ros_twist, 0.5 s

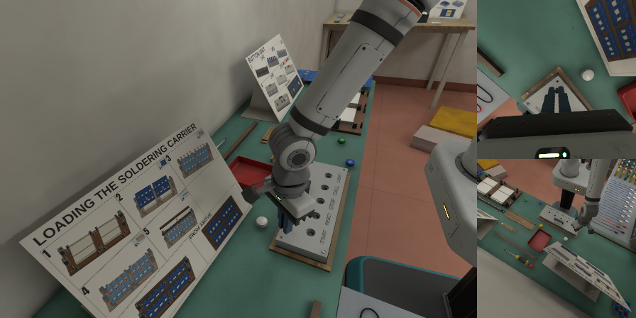R 503 233 880, 0 0 -100, 76 -65 1, 7. Base. Camera 451 613 1370, 30 -73 -61, -94 -33 -6

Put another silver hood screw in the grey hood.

twist: {linear: {x: -0.001, y: 0.004, z: -0.018}, angular: {x: -0.01, y: -0.01, z: 1.08}}
gripper: {position: 0.000}
cmd_vel: {linear: {x: 0.000, y: 0.000}, angular: {z: 0.000}}
